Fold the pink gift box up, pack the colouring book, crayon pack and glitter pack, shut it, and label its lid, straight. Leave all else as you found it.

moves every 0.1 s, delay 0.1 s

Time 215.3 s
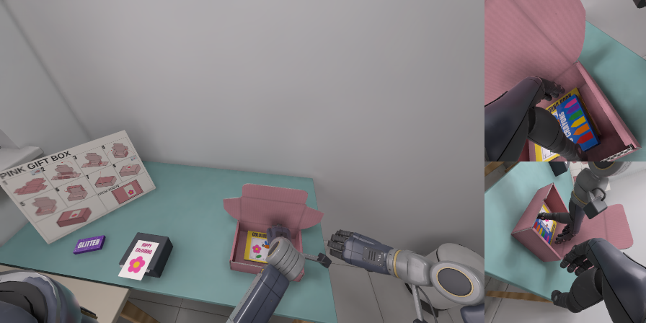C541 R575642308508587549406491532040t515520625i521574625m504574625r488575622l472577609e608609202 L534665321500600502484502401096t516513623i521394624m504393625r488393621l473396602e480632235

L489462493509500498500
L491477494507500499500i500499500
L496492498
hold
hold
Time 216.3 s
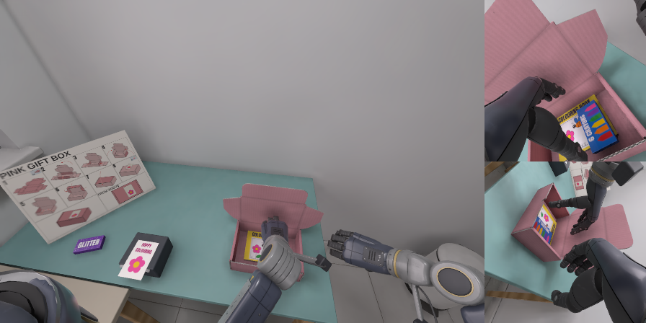C541 R575642308508587549406491532040t515520625i521574625m504574625r488575622l472577609e608609202 L527652320502599515484515402096t515511623i521400626m504395625r488396621l473400604e474634233

L456496501507497498500t500494502m500502500e425510535
L466495501505498498500t500482503i500503500m500504500e429500551
L472495502505498499500t500497501i500494499m500501500e435490555
L470498501504497499500t500489501i500499500m500504500e443483543
L462497500506497498500t500510498i501493498m500499500e440475532
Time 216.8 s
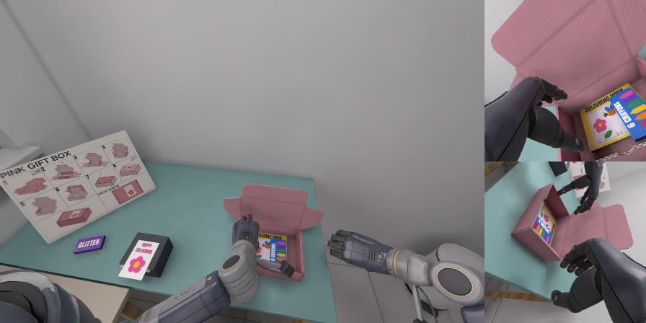C541 R575643308508587549406491532040t515520625i521574625m504574625r488575622l472577609e609609202 L508650321504596527490527404081t515499626i520405627m504400625r488399621l473403606e436637254

L447496500508497498500t500498500i500498499m500502500e431464521
L438497501506496499500t500510498i500496498m500498500e430456507
L436498502503496499500e437451493
L436500503500496499500
L437501504496496500500
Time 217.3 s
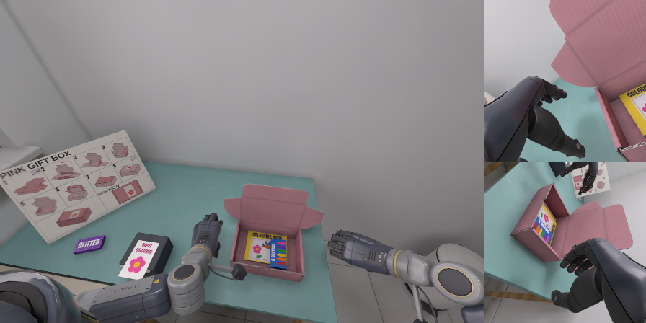C541 R575642308509587549406491532040t515520625i521574625m504574625r488575622l472577609e609609202 L478649323505593536497536407088t515505625i520405627m504400625r488399621l473403606e401616262

L437501505495496501500
L437500505495496500500
L436500505495496500500
L436501505494497501500
L437501505494497501500e489446482
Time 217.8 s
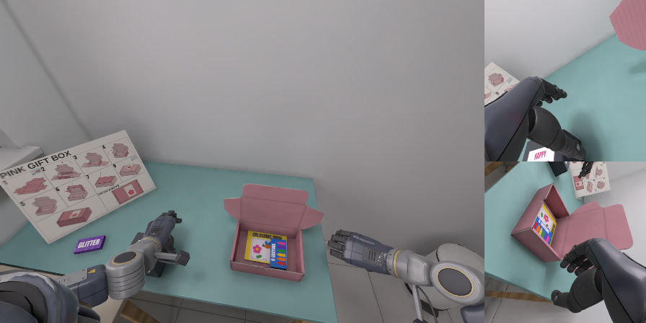C541 R575642308508587549406491532040t515520625i521574625m504574625r488575622l472577609e609609202 L443650325503596527504527404090t515507625i520404627m504399625r488399621l473403606e380586247

L437501505495496500500e494450486
L437501505495496500500e497455490
L437501505495496500500e500460496
L437501504495496500500e502464503
L438501504494496500500
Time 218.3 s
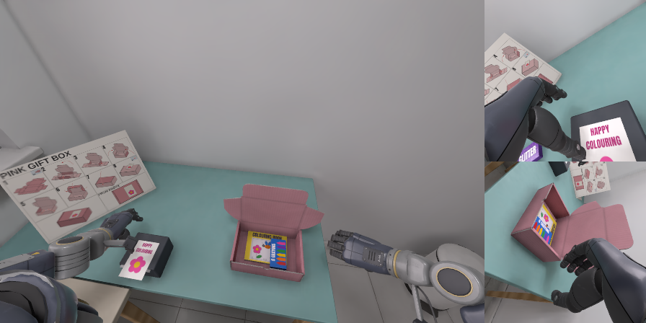C541 R576643308509587549406491532040t515520625i521574625m504574625r488575622l472577609e609609202 L409651328501598517511517402090t515507625i520404627m504399625r488399621l473403606e377560240

L438501505494497501500
L438501505495497501500
L437501504495496500500
L437501504495496500500
L446506504495497501500
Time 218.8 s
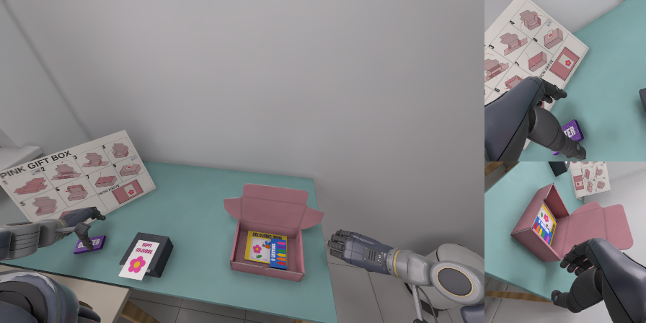C541 R576642308509587549406491532040t515520625i521574625m504574625r488575622l472577609e609609202 L374652330501600507518507402090t515507625i520404627m504399625r488399621l472403606e379545248

L460513503496497501500
L476522501
L490530499
L499525498
L501511499
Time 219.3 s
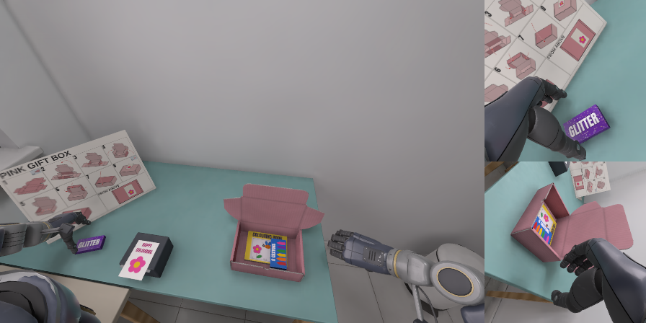C541 R576642308509587549406491532040t515520625i521574625m504574625r488575622l472577609e609609202 L359663331500600502521502402090t515507625i520404627m504399625r488399621l472403606e379551258

hold
L501499499
hold
hold
L501509499t500496500i501497499m500505500r500506500l500505502
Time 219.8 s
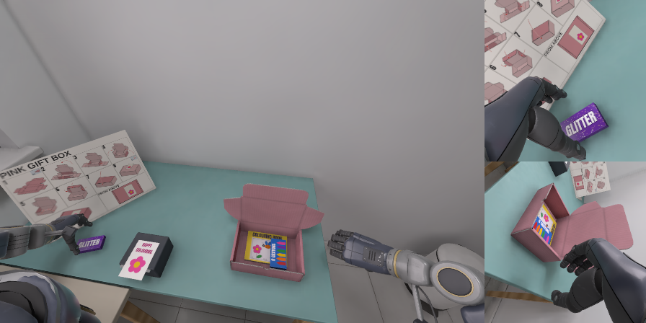C541 R575642308509587549406491532040t515520625i521574625m504574625r488575622l472577609e609609202 L359664331500600502521502402090t515507625i520404627m504399625r488399621l472402606e378555257

L501517498
L501519498m500505500r500506500l500505502
L501517499t500497500i500496498m500505500r500506500l500506501
L501517499t500496500i500495498m500505500r500506500l499504500
L501515499i500495498m500505500r500506500l499502500
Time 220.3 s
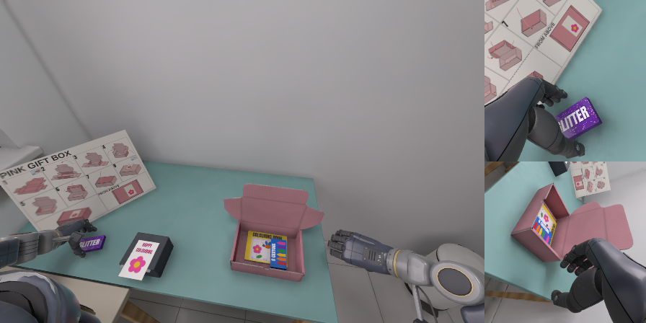C541 R576642308509587549406491532040t515520625i521574625m504574625r488575622l472577609e609609202 L359673331500600502521502402080t515501625i521405627m504407625r488408621l473414610e378562257

L500508499t500497500i500491498m500505500r500506500l499498499
Lt500497500m500505500r500505500l499497498
L501499499t500497500m500505500r500505500l499497498
Lt500497500m500505500r500505500l499492498
Lt500497500m500505500r499505500
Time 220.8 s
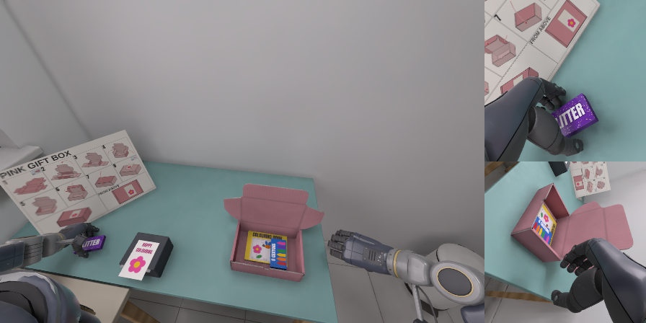C541 R576642308509587549406491532040t515520625i521574625m504574625r488575622l472577609e609609202 L359677331500600502521502402075t515496625i521399626m504414625r488417621l473417611e378566257

Lt500497500m500505500r499505500
Lt500497500m500505500r500505500
Lt500497500m500505500r500505500
Lt500497500m500505500r500505500
Lt500497500m500505500r500505500
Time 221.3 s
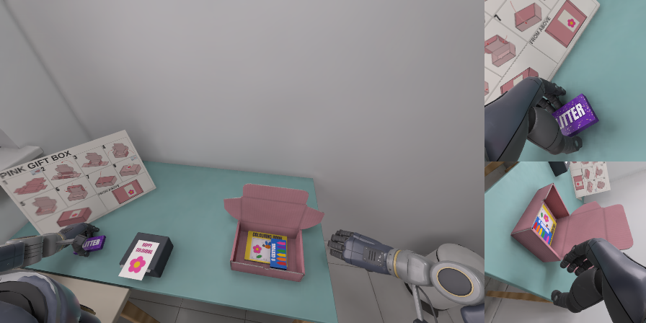C541 R576642308509587549406491532040t515520625i521574625m504574625r488575622l472577609e609609202 L359677331500600502521502402067t515492625i521398626m504422625r487424621l472410609e378566257

Lt500497500m500505500r500505500
Lt500497500m500505500r500505500
Lt500501500m500505500r500505500
Lm500501500r500492500
Lt500493499i500501500m500501499r500487500
